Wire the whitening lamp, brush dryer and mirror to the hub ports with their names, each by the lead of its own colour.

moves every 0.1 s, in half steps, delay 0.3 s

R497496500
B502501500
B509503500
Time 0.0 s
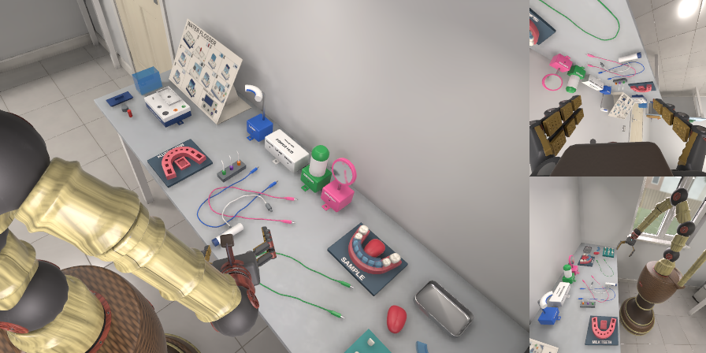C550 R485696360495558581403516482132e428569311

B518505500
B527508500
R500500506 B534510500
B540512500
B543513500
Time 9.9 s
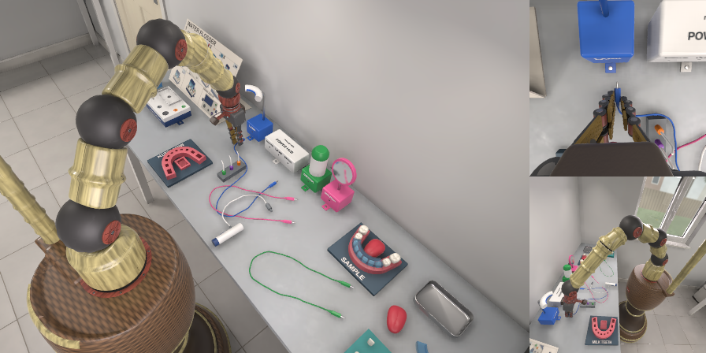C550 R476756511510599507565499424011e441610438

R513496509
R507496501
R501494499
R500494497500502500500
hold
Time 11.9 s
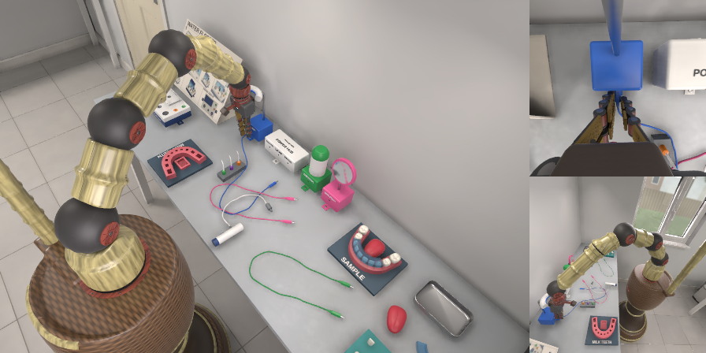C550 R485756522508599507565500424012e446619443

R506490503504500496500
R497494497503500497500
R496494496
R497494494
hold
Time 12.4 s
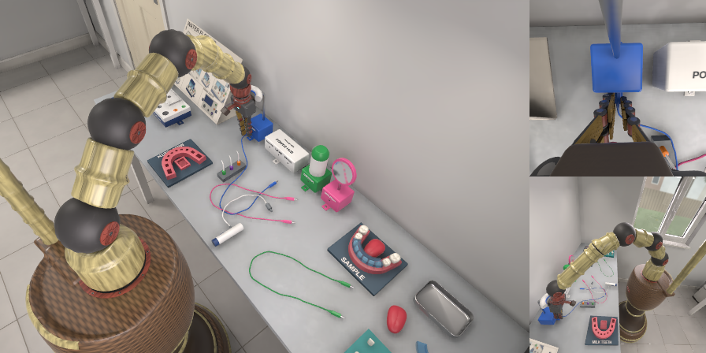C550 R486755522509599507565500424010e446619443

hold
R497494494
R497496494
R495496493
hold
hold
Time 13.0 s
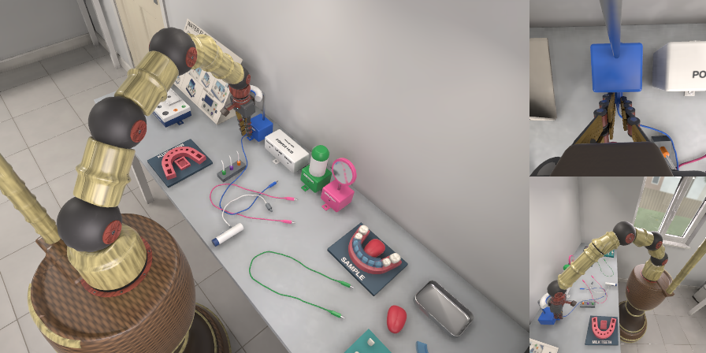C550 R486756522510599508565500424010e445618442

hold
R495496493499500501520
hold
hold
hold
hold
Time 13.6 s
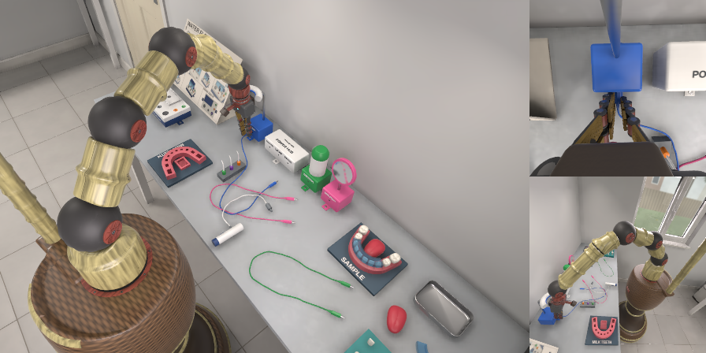C550 R485756522510599508565500424010e445617442

hold
hold
hold
hold
hold
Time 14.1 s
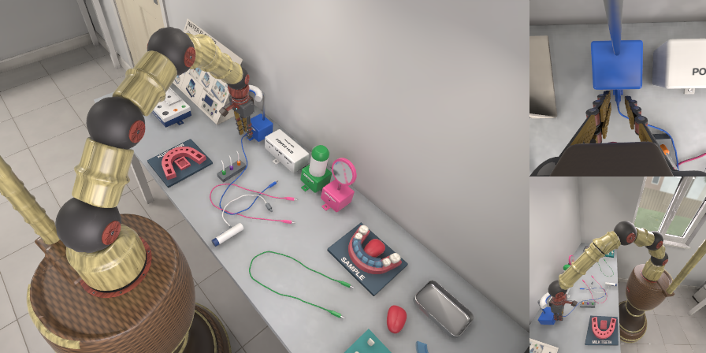C550 R485755521509599508565500424031e445618442

R491482489
R482468478
R479454461
R485452445500502500500
R506460426500510503500
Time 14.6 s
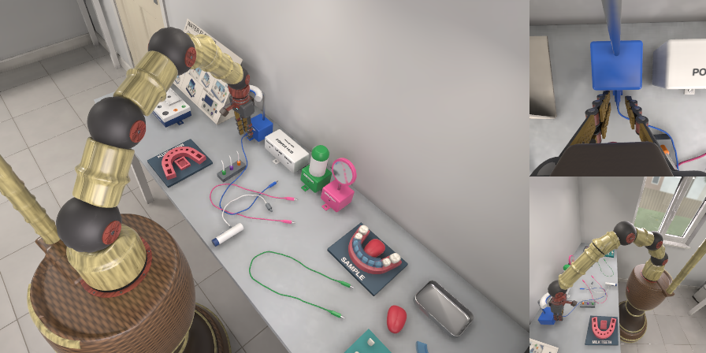C550 R484755521509599507565500424030e444617442

R526472413499522504500
R547486405499532504500
R558498401499538504500
R564504401499540504500
R566504403499542504500
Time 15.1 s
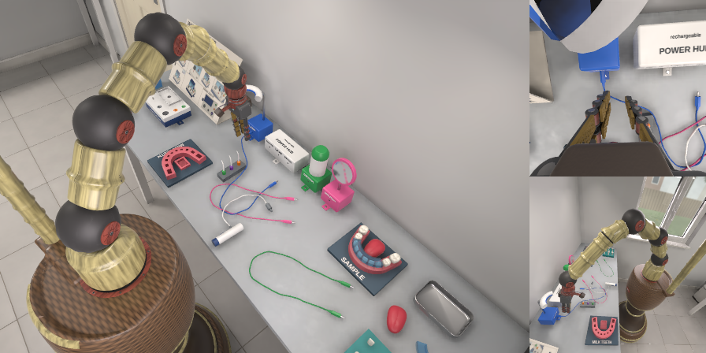C550 R483746507509599508559501419030e443604432

R566504403497542503500
R567504401497542503500
R567504401497540503500
R566506403497540503500
R566506403497540503500
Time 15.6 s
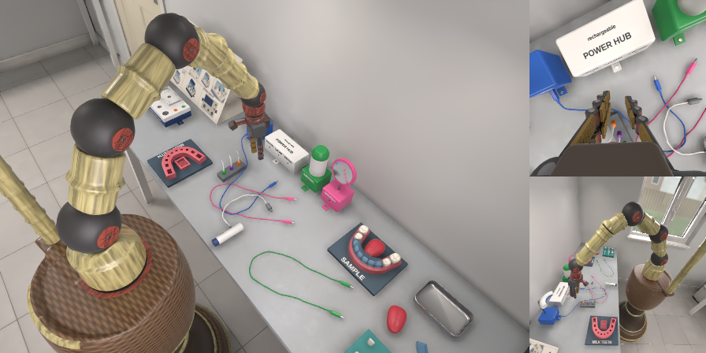C550 R499747482507600504528502404030e452599421

R566504405497540500500
R560504411497530500500
R551504422497516500500
R537502442
R524500462499502499500
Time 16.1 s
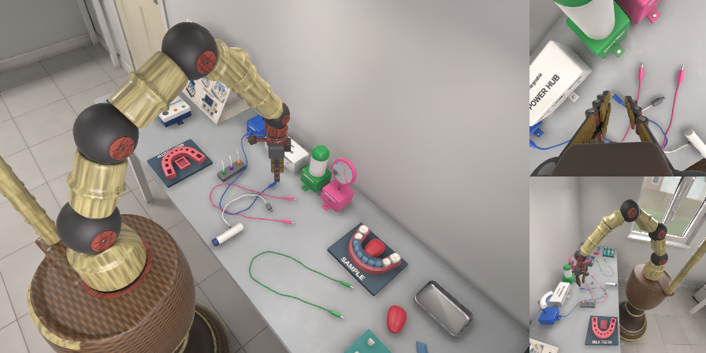C550 R516749458505600501493501400030e463598410

R511498483
R503496494
hold
hold
hold
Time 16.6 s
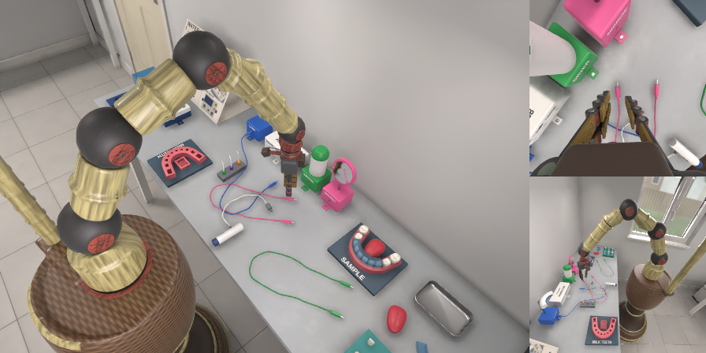C550 R525750445505600499485500401030e468599404

hold
hold
hold
R497498500
hold
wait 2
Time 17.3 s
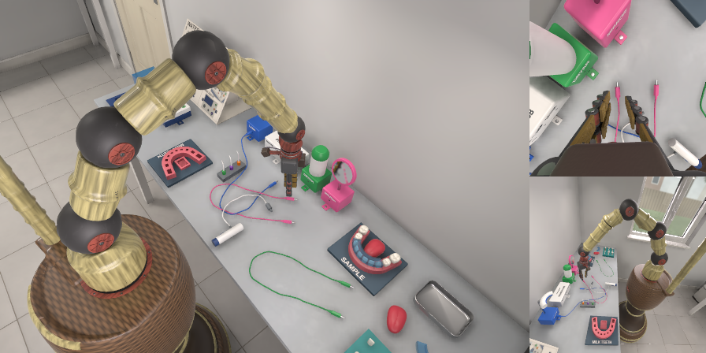C550 R525750445505600499485500401030e468599404

R492514500
R486534501500498500500
R484550499
R492550500
R496540499
R499526499
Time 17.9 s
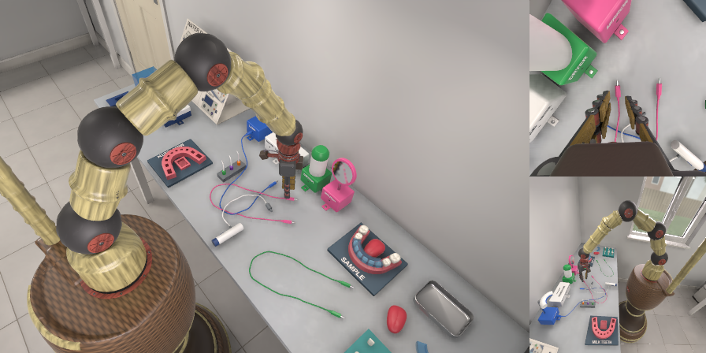C550 R523755445505600499486499401030e469601406

hold
R499500499
hold
R499498499500500500470
hold
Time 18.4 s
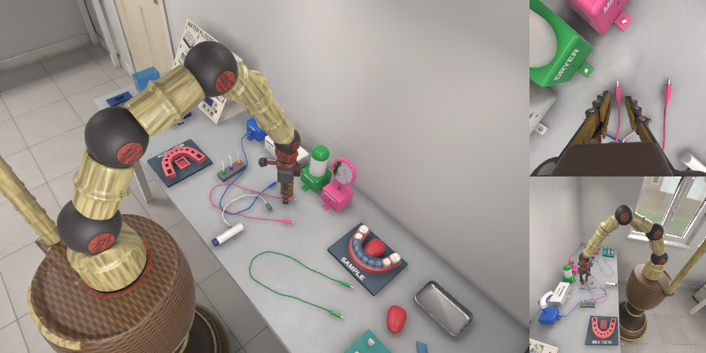C550 R522762446505600499486500401031e472606408

hold
hold
hold
hold
hold
hold
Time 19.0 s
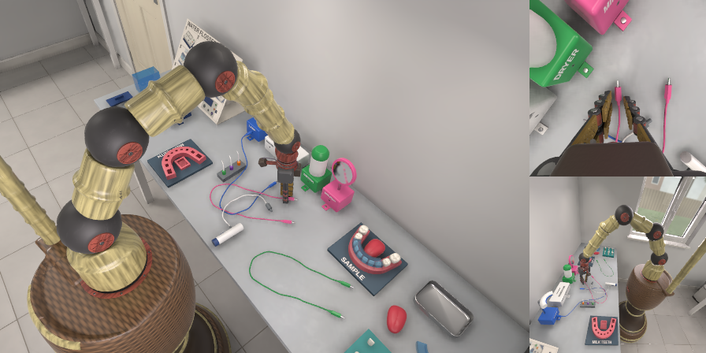C550 R522763446505600499486500401021e472606408

hold
hold
hold
hold
R495484506
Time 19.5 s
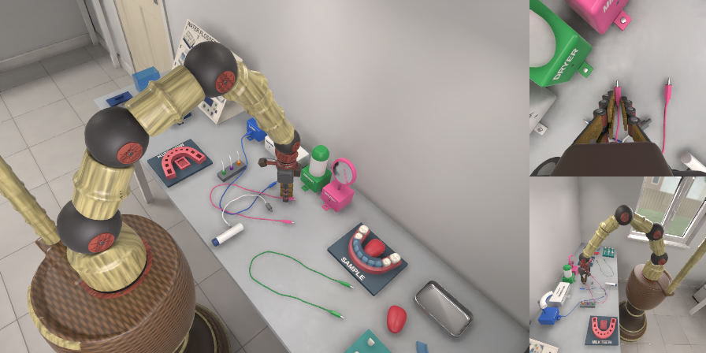C550 R522763446505600499486500401011e472606408

R489470517500498500500
R480466536501492499500
R471474552501484501500
R466484561501474501500
R466488564500466500500
R463494561500462500500
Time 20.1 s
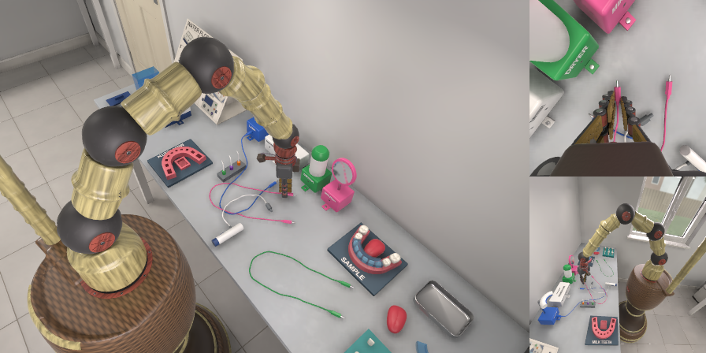C550 R521758449505600499488500401011e469604409

R461494560501462499500
R461494557503462500500
R461494557503462500500
R460494555501462501500
R457496553500462500500
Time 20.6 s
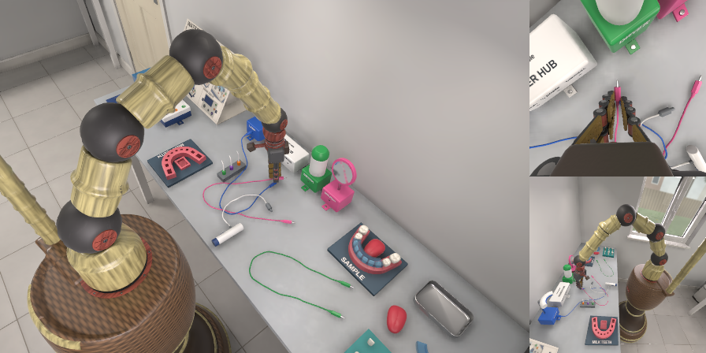C550 R512757465505600500516500401011e463604416

R455494551501462499500
R452492551501464499500
R452490549501466499500
R458492546500472500500
R476494543501482501500
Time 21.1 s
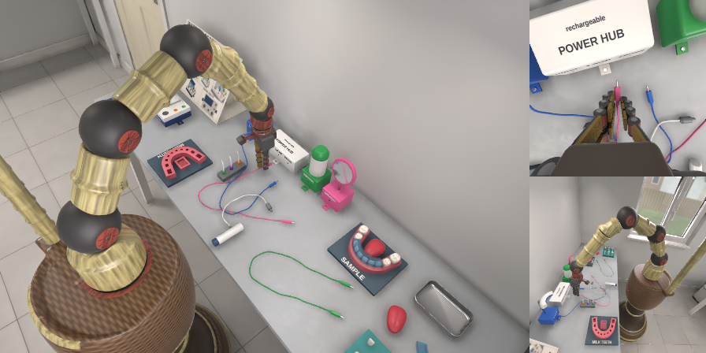C550 R502756479505600503548500412011e457606423

R499496543
R514498532
R518500519
R513496509
R507494501501500499500
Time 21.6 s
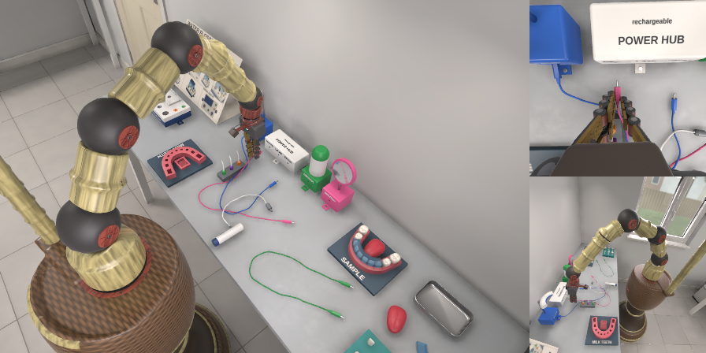C550 R494755492505600504565500424011e452607429

hold
hold
hold
hold
hold
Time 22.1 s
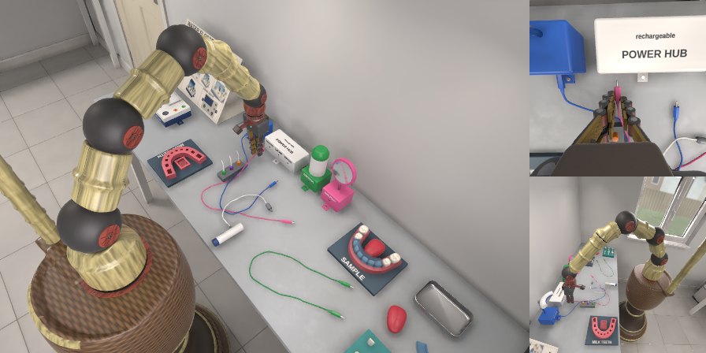C550 R497755495505600504565500424011e453609430

hold
R501496496
hold
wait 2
R507498501
R514498505499500501500
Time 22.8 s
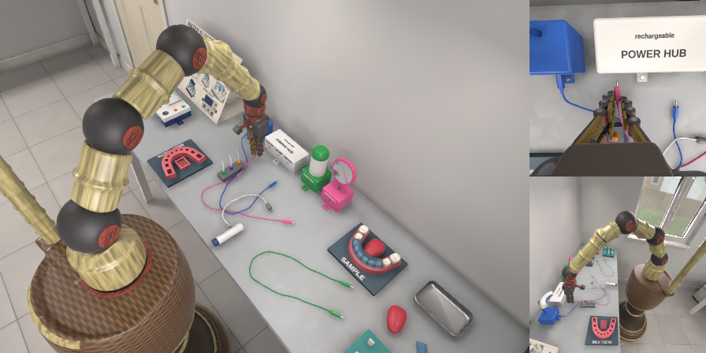C550 R497755495505600504564500424011e453609430

R517498508
R514498508
R513498507
R516494509
R522492515503500497500
R529492522504500496500
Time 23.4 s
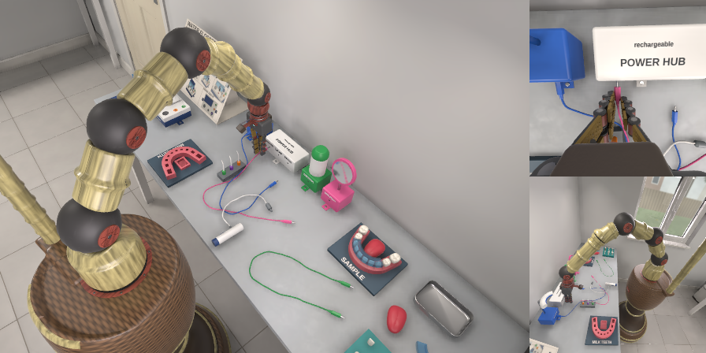C550 R500756497504600503564500424011e455612431

R531490523505500494500
R534488526
R529486522
R525486520507500493500
R520484516
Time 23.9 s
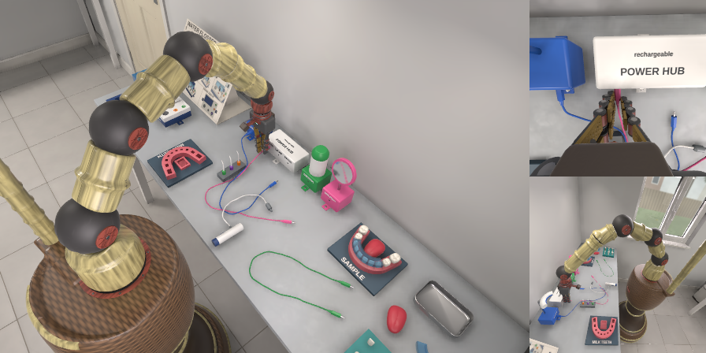C550 R502756499504600503565500424011e457615432

R516484512
R507488504504500496500
R497492494
R494492492503500497500
hold
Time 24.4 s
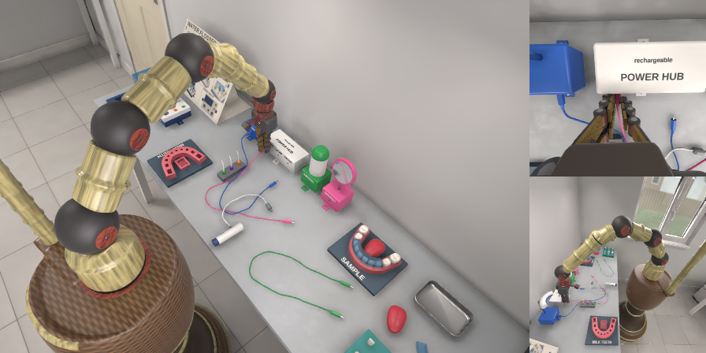C550 R504756500504600503565500424011e458616433

hold
R495494493
R495496493
hold
hold
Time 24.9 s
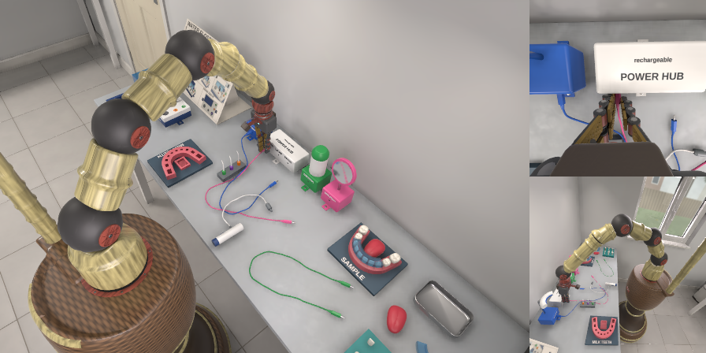C550 R504756500505600504565500424011e457613432

R495496493499500501519
hold
hold
R495496493500500500500
hold
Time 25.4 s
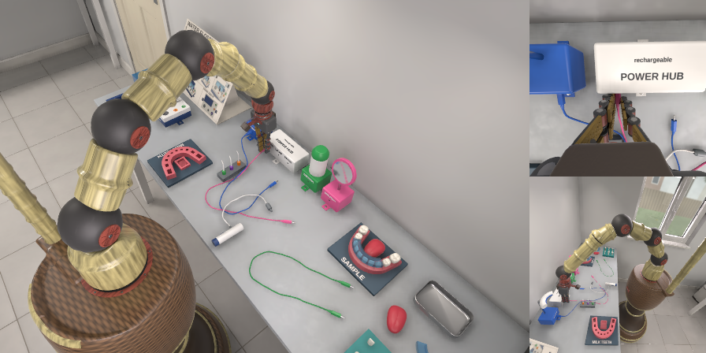C550 R504756500505600504565500424011e457614432

hold
hold
hold
hold
hold
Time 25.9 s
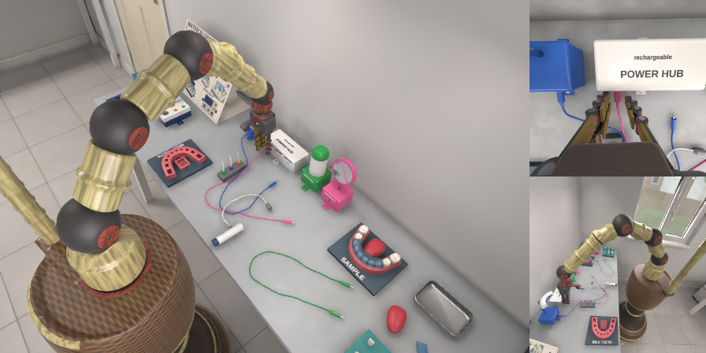C550 R503756499505600504565500424030e456614432

R490482488
R481468480
R479456464
R482458445
R496468422
R510482406
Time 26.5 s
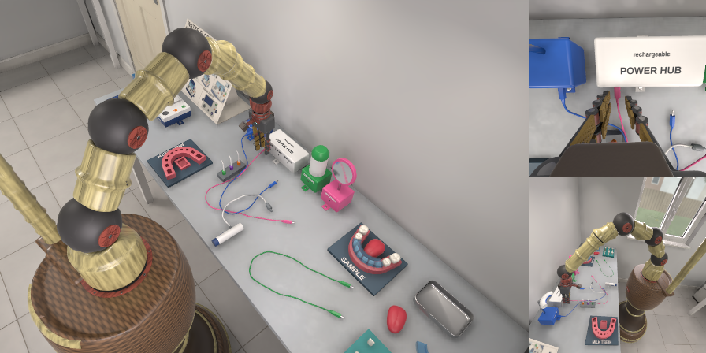C550 R501753498505600504565500424030e455610430

R526496396499498501500
R533506394497498503500
R533512402
R529512415
R520508437
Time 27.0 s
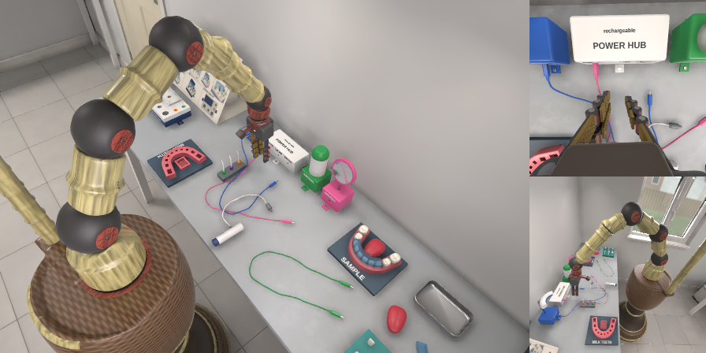C550 R501747479505600505565500424030e455599419

R514502458
R506498479
R501500490
R500498497
hold
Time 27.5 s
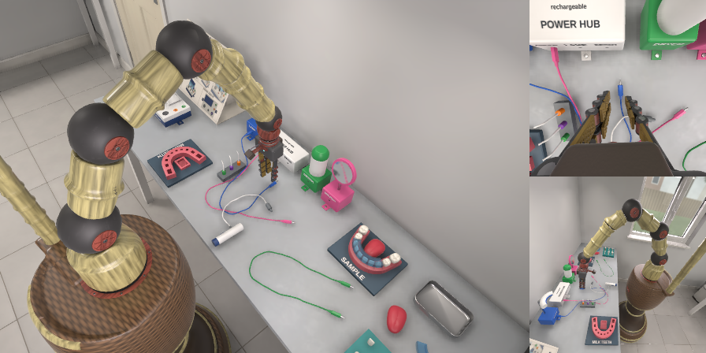C550 R508750460504600504566501425030e460597411

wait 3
R499498499
hold
hold
R499496499
hold
hold
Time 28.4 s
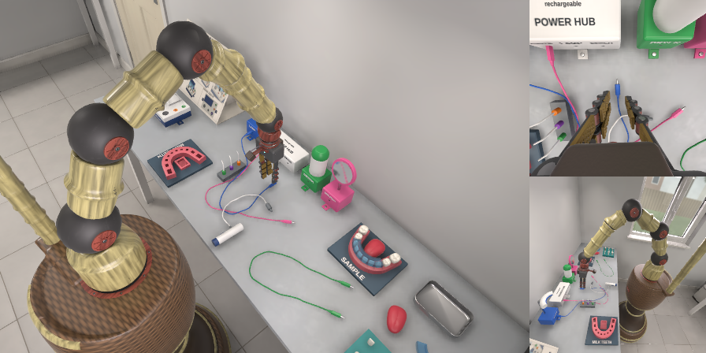C550 R508750459504600503566500425030e460597410

R500516497
R499536499
R497552497500498500500
R500548500
R500538497
R501524499
R500510497
